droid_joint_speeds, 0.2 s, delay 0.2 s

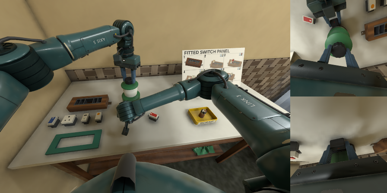R joints 85 12 -106 105 -139 85 -74, 481 7 821, 64 -5 -77, 7 100 -1, 40. L joints 102 3 -91 54 -81 97 -161, 553 3 984, 0 0 -100, 54 84 0, 40. Torso joints 315. Base. Head -9 41. Camera 113 -12 1250, 74 -11 -66, -15 -99 0

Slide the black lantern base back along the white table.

[0.00, 0.00, 0.00, 0.00, 0.00, 0.00, 0.00, 0.72, 0.00, -0.02, 0.00, -0.04, 0.00, 0.00, -0.04, 0.50, 0.000, 0.000, 0.000, 0.00, 0.00, 0.00]
